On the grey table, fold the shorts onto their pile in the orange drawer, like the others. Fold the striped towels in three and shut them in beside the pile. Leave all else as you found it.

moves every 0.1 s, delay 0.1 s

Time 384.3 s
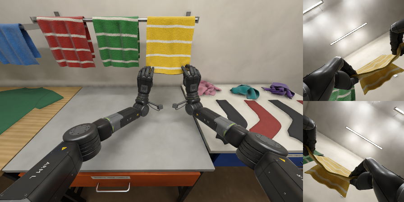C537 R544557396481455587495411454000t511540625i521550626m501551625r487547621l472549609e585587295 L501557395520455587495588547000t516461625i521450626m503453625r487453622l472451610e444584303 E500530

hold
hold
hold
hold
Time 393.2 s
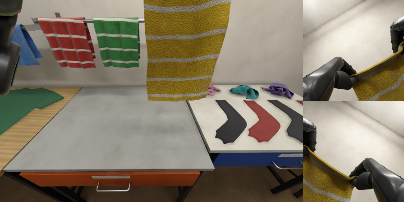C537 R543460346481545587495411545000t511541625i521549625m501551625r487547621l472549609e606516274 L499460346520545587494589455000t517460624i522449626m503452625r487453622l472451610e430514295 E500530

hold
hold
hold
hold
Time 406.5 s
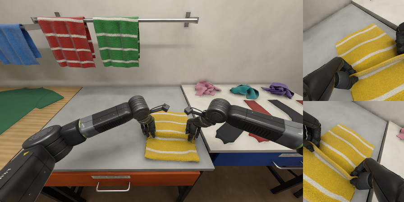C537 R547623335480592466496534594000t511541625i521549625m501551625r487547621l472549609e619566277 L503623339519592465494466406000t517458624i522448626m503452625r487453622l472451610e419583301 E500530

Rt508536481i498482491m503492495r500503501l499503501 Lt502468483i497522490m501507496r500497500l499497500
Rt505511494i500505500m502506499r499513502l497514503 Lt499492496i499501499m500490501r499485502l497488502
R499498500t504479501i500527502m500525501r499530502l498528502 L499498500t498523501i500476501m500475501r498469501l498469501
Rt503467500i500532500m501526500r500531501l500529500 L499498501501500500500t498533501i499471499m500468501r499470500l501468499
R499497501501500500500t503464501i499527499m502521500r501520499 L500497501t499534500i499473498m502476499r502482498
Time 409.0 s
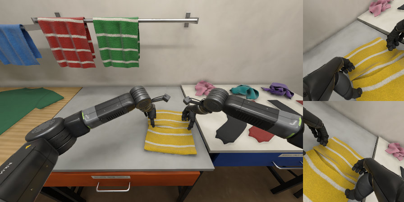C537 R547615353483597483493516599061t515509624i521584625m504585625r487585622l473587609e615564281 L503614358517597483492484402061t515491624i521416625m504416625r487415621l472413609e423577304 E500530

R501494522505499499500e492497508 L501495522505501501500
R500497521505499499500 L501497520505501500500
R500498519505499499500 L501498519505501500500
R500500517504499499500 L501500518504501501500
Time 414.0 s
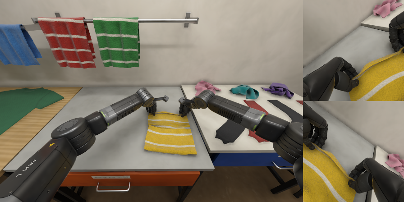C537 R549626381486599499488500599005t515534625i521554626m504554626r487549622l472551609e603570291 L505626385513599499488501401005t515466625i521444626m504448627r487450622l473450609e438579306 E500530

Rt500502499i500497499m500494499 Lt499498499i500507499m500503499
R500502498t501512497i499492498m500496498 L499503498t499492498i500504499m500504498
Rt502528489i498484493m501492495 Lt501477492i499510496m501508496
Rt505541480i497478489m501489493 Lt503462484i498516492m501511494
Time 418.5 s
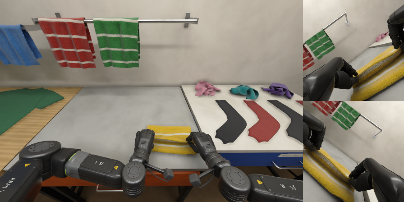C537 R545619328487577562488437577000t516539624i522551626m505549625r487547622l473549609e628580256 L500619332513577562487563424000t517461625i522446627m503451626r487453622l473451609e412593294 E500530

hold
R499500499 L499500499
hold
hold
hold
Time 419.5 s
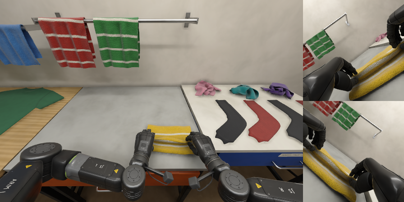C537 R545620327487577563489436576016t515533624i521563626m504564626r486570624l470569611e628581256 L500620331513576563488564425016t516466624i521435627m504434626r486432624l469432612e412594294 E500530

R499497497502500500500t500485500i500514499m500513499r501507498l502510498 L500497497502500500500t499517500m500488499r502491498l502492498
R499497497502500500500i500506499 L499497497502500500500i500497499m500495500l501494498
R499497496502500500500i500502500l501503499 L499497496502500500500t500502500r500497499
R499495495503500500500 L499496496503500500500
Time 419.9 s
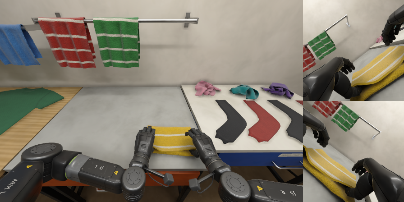C537 R545619326487575565489434574055t515512624i521582625m504582625r487582622l472583609e628582255 L500619330513575565487566426055t515488625i521417625m504418625r488418622l472418609e412595294 E500530

R500495494504500500500 L498495495504500500500i500501500
R501495494505500500500 L497495494505500500500
R501495494505500500500 L497495493505500500500t500499500
R501495493505500500500t500501500 L497495492505500500500
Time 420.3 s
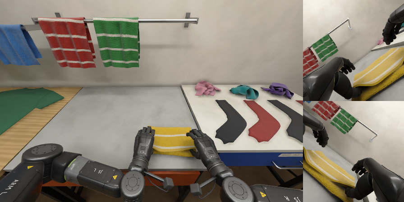C537 R545617324487571569489430570056t515511624i521582625m504582625r487582622l472584609e629582253 L500617328513571569487570430057t515490624i521418625m504418625r487418621l473416609e412595293 E500530

R502494493506500500500 L496494492505500500500
R503494492506500499500 L496495493506500500500e500500500
R502495493505500499500 L496496494506500500500e500499500
R502496494504500500500 L497495494505500500500
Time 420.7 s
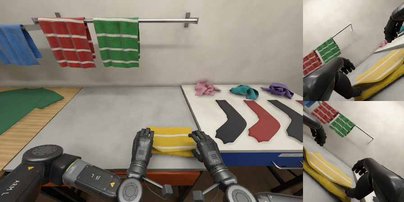C537 R546615321487565575488424564055t515512624i521582625m504582625r487582622l472584609e630582251 L498615326513565574487576436055t515489624i521418625m504418625r487418621l473416609e412596293 E500530

R502497495504500500500 L497496495504500500500
R501497496503500500500 L497497496
R500498498502500500500 L497498497502500500500
hold
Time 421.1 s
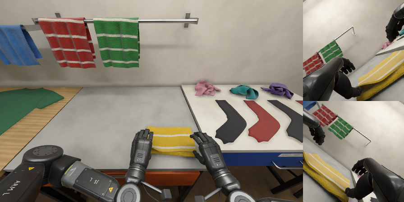C537 R547614320487562578488421561055t515512624i521582625m504582625r487582622l472584609e630582249 L498614324513562577487579439055t515489624i521418625m504418625r487418621l473416609e412596293 E500530

R500499499
hold
hold
hold
R499496499503500500500t500494500i500506500m500505500r500506500l500506500 L497499493t500505500i500494500m500494500r500494500l500494500
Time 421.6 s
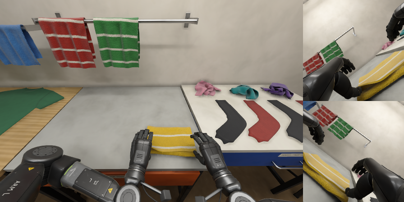C537 R548614320487561578488421560055t515512624i521582625m504582625r487582622l472584609e630582249 L497614324513561578487579440055t515489624i521418625m504418625r487418621l473416609e411596292 E500530

R500494498505500500500t500490500i500510500m500509500r500510500l501507499 L494499487501500499500t500510500i500490500m500490500r500490500l500493500
R501493498505500500500l501505499 L492499484502500500500t500509500e495510492
R502491499506500500500l500503499 L492496486503500500500l500497499e493514488
R499482504508500501500 L493486492506500499500l500497499e491514485
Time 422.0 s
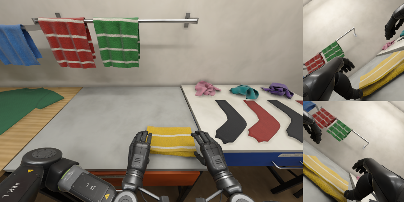C537 R548612319487557581488418556072t515504625i521591626m504590625r487591622l473590609e630582248 L496614320513560579487580441072t515497624i521409625m504409625r487409621l472409609e410598291 E500530

R496473509510500501500 L493475499509500498500e491506490
R493469513511500502500 L493471505511500498500e491496497
R492472514511499502500l500501500 L493472508511501498500e491489502
R491475516510499502500 L491473512511501497500e488485502
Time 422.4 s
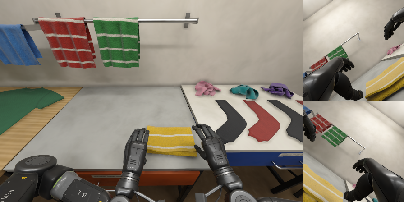C537 R547602323486546588490411545075t515502624i521592625m504591625r487592622l472593608e630582250 L493605319514551585489586450075t515498624i521408625m504408625r487408621l472406608e407601287 E500530

R489477517509499502500 L489475515511501497500e486484501
R487479519509499502500 L488476519511501498500e484482499
R485481520509499502500 L487477522511501498500e483481498
R484481520509499502500 L486478525510501498500e483481498
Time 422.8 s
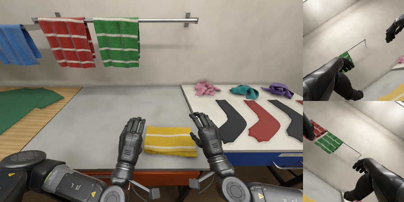C537 R543592330484533593492406532075t515502624i521592625m504591625r487592622l472592608e627584256 L489594325517536592491593465075t515498624i521408625m504408625r487408621l472406608e401594287 E500530

R484481520508499502500e487505523 L486479526510501498500e485483498
R485480520508499502500e487503522 L488479526510501498500e488485498
R485479520509499502500e486503521 L490478525510501498500e491485499
R486479520509499501500 L491478524509501498500e494486501
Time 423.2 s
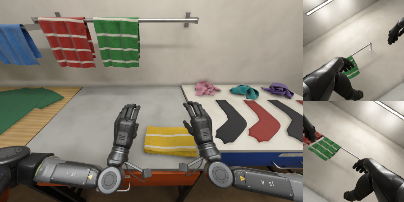C537 R537584339482521596494402521075t515502624i521592625m504591625r487592622l472592608e622586265 L484585336519522596494598479075t515498624i521408625m504408625r487408621l472406608e395587286 E500530

R486479520508499500500 L492477523509500499500
R487479520508500500500 L492477523508500500500
R487478520508500500500 L493477522508500500500
R487478520508500500500 L493477522508500500500
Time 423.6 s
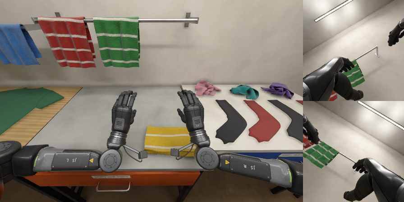C537 R531575348481509598495400508075t515502624i521592625m504591625r487592622l472592608e616587273 L481575347520509597495600491075t515498624i521408625m504408625r487408621l472406608e393581287 E500530

R487476521508500500500 L493477523508500500500e501488504
R487477522508500500500 L493478524508500500500e502487505
R487477522508500500500 L494477524508500500500e503489506
R487477522508500500500 L495478524508500500500e505492507
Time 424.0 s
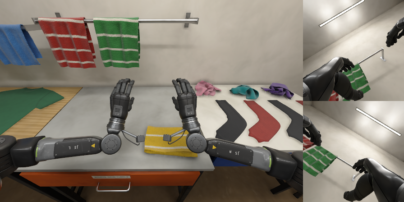C537 R525566358481498598495400497075t515502624i521592625m504591625r487592622l472592608e609587281 L478566357520498598495600503075t515498624i521408625m504408625r487408621l472406608e393577288 E500530

R488477520507500500500 L495479523508500500500e506493507
R493485512505500500500 L497486514
R498494503 L499494503
hold
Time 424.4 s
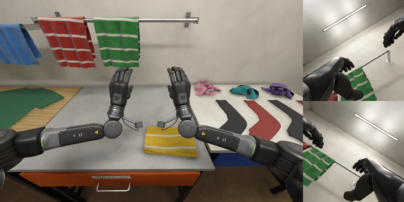C537 R521558366481489597495401487075t515502624i521592625m504591625r487592622l472592608e603585287 L477558366520488597495599513075t515498624i521408625m504408625r487408621l472406608e395574290 E500530

hold
hold
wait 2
R501500499 L501499499
L501499499
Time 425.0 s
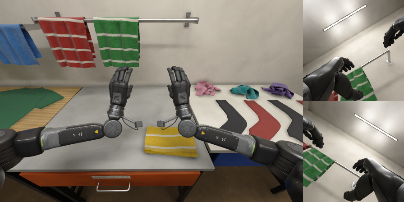C537 R521557366481488597495401487075t515502624i521592625m504591625r487592622l472592608e603585287 L477557366520489597495599513075t515498624i521408625m504408625r487408621l472406608e395574290 E500530

hold
hold
B502503500
B507511500
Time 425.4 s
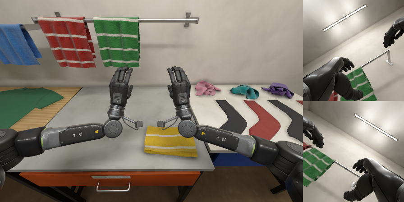C537 R521558366481488597495401487075t515502624i521592625m504591625r487592622l472592608e603585287 L477557366520489597495599513075t515498624i521408625m504408625r487408621l472406608e395574290 E500530

L499500500 B515522500
B522533501
B528541501
B532548501
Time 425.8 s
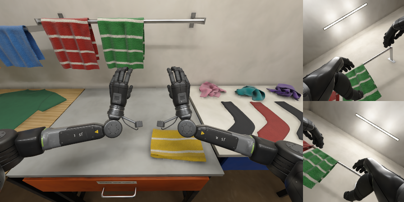C537 R520558367481488597495401487075t515502624i521592625m504591625r487592622l472592608e603585286 L476558367520489597495599513075t515498624i521408625m504408625r487408621l472406608e396574290 E500530

B534551501
B534550501
B533549501
B529543500
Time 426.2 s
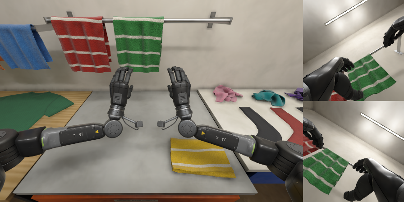C537 R521558366481488597495401487075t515502624i521592625m504591625r487592622l472592608e606585285 L477558366520489597495599513075t515498624i521408625m504408625r487408621l472406608e398574289 E500530

B523535500
B516525501
B509514501
hold
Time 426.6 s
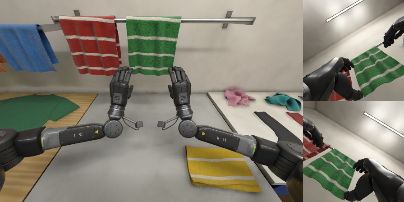C537 R522558366481488597494401487075t515502624i521592625m504591625r487592622l472592608e605585285 L478558366520489597495599513075t515498624i521408625m504408625r487408621l472406608e397574289 E500530

hold
hold
hold
hold
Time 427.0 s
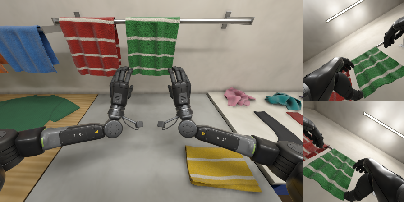C537 R521558366481488597495401487075t515502624i521592625m504591625r487592622l472592608e602585287 L477557366520489597495599513075t515498624i521408625m504408625r487408621l472406608e394574291 E500530

hold
hold
hold
hold
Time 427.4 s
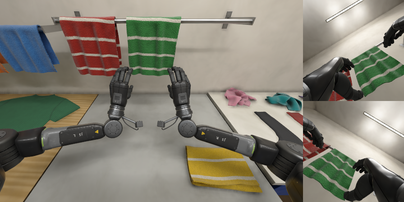C537 R521558366481488597495401487075t515502624i521592625m504591625r487592622l472592608e603585287 L477558366520489597495599513075t515498624i521408625m504408625r487408621l472406608e395574290 E500530

hold
R500503504504500500500 L502502503504500500500
R500506508508500500500 L505505507508500500500
R500509512510500500500 L507507511510500500500
R501507513510501500500 L506506513510500500500
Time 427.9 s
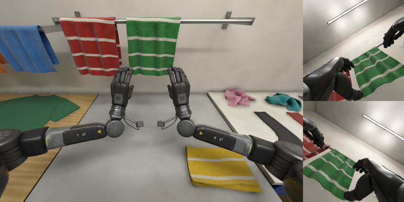C537 R521559368481483597494402482075t515502624i521592625m504591625r487592622l472592608e601587288 L478559368520483597495598518075t515498624i521408625m504408625r487408621l472406608e397575292 E500530

R501505514510501500500 L505504513511501500500
R500503515510500500500 L504503514511501500500
R500503517510500500500 L504502516510500500500
R500502518509500500500 L504501517509500500500
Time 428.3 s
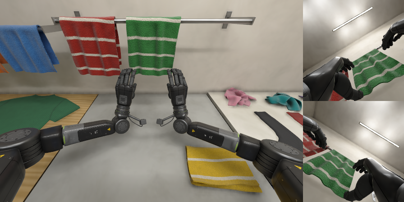C537 R522561374481469593494406468075t515502624i521592625m504591625r487592622l472592608e595588291 L480560374521469593495594533075t515498624i521408625m504408625r487408621l472406608e405579296 E500530

R500500519507500500500 L503499518507500500500
R500498520505500501500 L502498520505500500500
R501497523504500501500 L501496522504500500500e524498510
R500496525503500500500 L500496525503500500500e526497510
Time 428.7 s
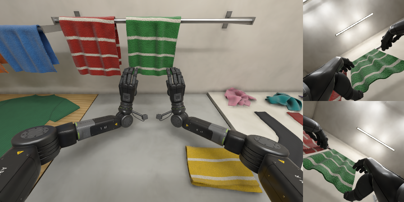C537 R522562382481459589495410457075t515502624i521592625m504591625r487592622l472592608e586588295 L481561382521459589495590543075t515498624i521408625m504408625r487408621l472406608e414580299 E500530

R500495527503501500500 L499495528503500500500e530498510
R500494526502501500500 L499496527
R500495517501500500500 L500495517501499500500
hold
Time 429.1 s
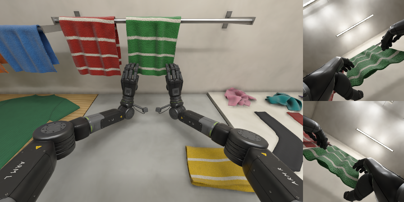C537 R522560394481455587494412453075t515502624i521592625m504591625r487592622l472592608e574586300 L481559393522455587496588547075t515498624i521408625m504408625r487408621l472406608e426579303 E500530

L500498498
hold
hold
hold
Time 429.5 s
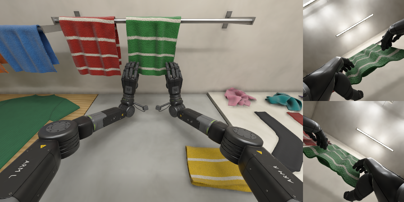C537 R522559395481455587495412453075t515502624i521592625m504591625r487592622l472592608e572585301 L481558395521455587495588547075t515498624i521408625m504408625r487408621l472406608e428579304 E500530

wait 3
Rm500499500l500499500 Lt500499500i500502500m500501500r500501500l500501500
R501497499t500505500i500495500m500495500r500496500l500495501 L500497499t500495500i500507500m500505500r500506500l500504502
R501495500l500494501 L500495500
R500494500i500495500m500495500r500496500l499498500 L500494500t500495500i500506500m500505500r500505500l500508501
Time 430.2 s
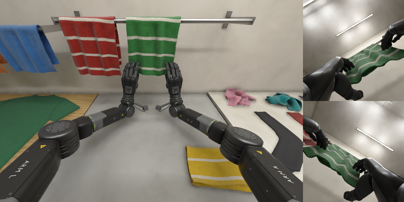C537 R522559395481455587495412453073t515503624i521591625m504590625r487591622l473588609e572585301 L481559395521455587495588547072t515497624i521411625m504410625r487410621l472408608e428579304 E500530

R500494500t500504500i500495500m500495500r500496500l499501499 L500494500t500495500i500506500m500505500r500505500
R500495500t500504500i500495500m500495500r500495500l499503498 L499494500t500495500i500506500m500505500r500505500l500505500
R500494500t500504500i500495500m500495500r500495500l499503498 L499494500t500495500i500506500m500505500r500505500l500505500
R500495500t500504500i500495500m500495500r500495500l499503498 L499495499t500495500i500505500m500505500r500505500l500505500
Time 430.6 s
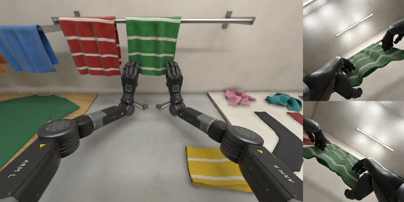C537 R522558396481455587495412453060t515508624i521583625m504583625r487585622l473582611e572584301 L481557395521455587495588547058t515491624i521419625m504416625r487417621l472416609e428578304 E500530

R500494499t500504500i500495500m500495500r500495500l499508498 L500495499t500496500i500505500m500505500r500505500l500505500
Rt500504500i500495500m500495500r500495500 L500496498t500496500i500504500m500505500r500505500l500505500
R501496497t500504500i500495500m500495500r500495500 L500496497t500496500i500504500m500505500r500505500l500505500
R501497496t500504500i500495500m500495500r500494500 Lt500496500i500504500m500505500r500505500l500505500
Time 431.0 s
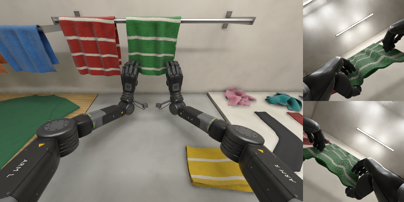C537 R522556396481455587495412453049t515513624i521577625m504577625r487579622l472588610e572584301 L481555396521455587495588547046t515485624i521426625m504423625r487423621l472423609e427578304 E500530

Rt500504500i500495500m500495500r500494500 L500497497t500496500i500504500m500505500r500505500l500505500
R500498496t500504500i500495500m500495500r500494500 L500498496t500496500i500504500m500505500r500505500l500505500
R500498496t500504500i500495500m500495500r500494500 L500498496t500495500i500504500m500505500r500505500l500505500
R500498496t500504500i500495500m500495500r500494500 L500498496t500495500i500504500m500505500r500505500l500505500
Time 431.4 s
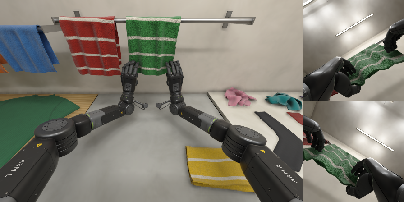C537 R522556395481455587495412453038t515518624i521571625m504570625r487571622l472590609e574584301 L481555395521455587495588547036t515481624i521430625m504429625r487429621l472429609e426577304 E500530

R500498496t500504500i500495500m500495500r500494500 L500498496t500495500i500504500m500505500r500505500l500505500
Rt500504500i500495500m500495500r500494500 L499498496t500495500i500504500m500505500r500505500l500505500
R500498497t500504500i500495500m500495500r500494500 L499498497t500495500i500504500m500505500r500505500l500505500
R500499498t500505500i500494500m500495500r500494500 Lt500495500i500504500m500505500r500505500l500505500
